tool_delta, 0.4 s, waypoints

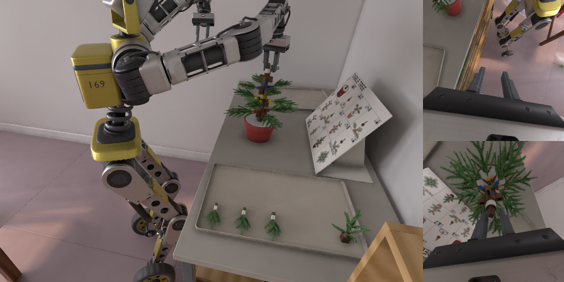R 232 292 944, 5 99 9, -83 0 55, 25. L -45 267 1332, -6 87 -50, -99 -1 12, 36. Base. Camera 1376, 1 56 83, 100 -1 0

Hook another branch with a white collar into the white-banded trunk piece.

R535493447498497515500 L500500500 B500500500
